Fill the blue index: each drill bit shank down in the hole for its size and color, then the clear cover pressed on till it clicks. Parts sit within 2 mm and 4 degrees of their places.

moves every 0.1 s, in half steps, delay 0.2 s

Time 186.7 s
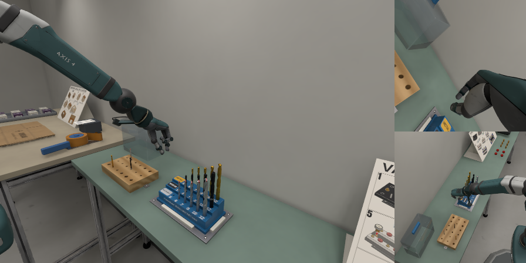C519 R469574414526596492552493585004t515533624i516560625m507544574e389473345

R409510572501476502500
R409514572501476502500
R409518572500476500500
R411520572500476500500
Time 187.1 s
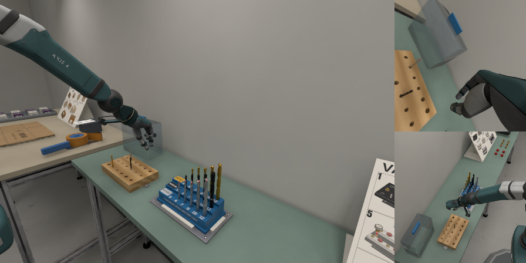C519 R451576428527596496537493593004t515533624i516560625m507544574e385473348

R413526567501478502500
R427534557501482502500
R448542542502486499500
R468546526502492499500
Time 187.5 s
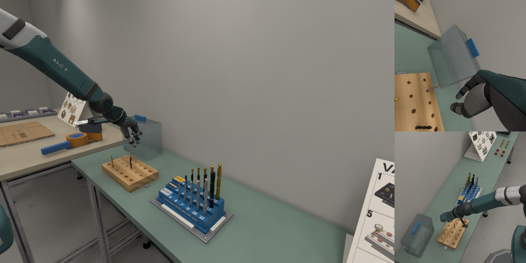C519 R434580442527596501521494598004t515533624i516560625m507544574e383475354

R482548511
R493542504
R496530501
R498518501
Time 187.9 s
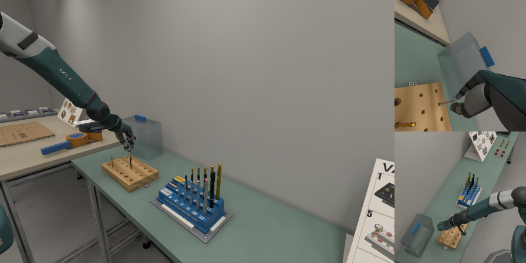C519 R427590448527596503515493599004t515533624i516560625m507544574e384478362

hold
hold
hold
Rt500505500i501495500
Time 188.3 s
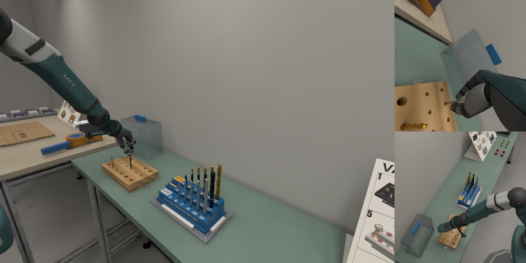C519 R426594448527596503514493599004t515533624i516560625m507544574e386479364

hold
Rt500505500i501495500
Rt499505500i500495500
Rt499505500i500495500
Rt500503498i500496498
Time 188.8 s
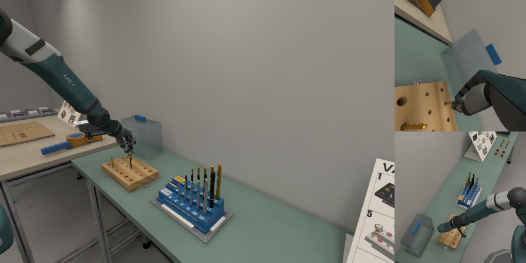C519 R426594448527596503514493599000t515537625i516556626m507544574e385479364

Rt501505497i501495497m500500497
hold
Rt501509498i501493498m500500497
Rt501508499i501492499m500500497
